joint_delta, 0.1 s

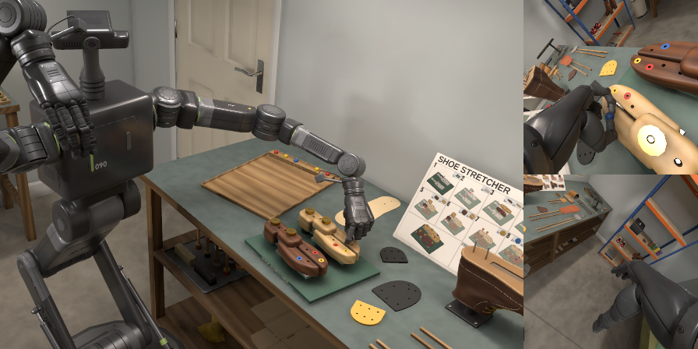R joints 128 48 -64 82 -94 116 -147, 422 -305 578, 0 0 -100, 100 0 0, 96, tips 15 -12 123, 21 106 124, 4 106 125, -13 107 122, -28 104 102. L joints 71 58 -76 54 112 -54 -52, 574 460 70, 0 0 -100, -81 58 0, 1, tips 15 -34 105, 27 -55 106, 7 -45 62, -10 -43 56, -22 -42 51. Torso joints 301. Base. Camera 1285 -775 1022, -58 67 -47, 73 68 6

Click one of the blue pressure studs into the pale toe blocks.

L504499498502494497506499t503493497i494506497m500500500r500500500l500500500 B500500500
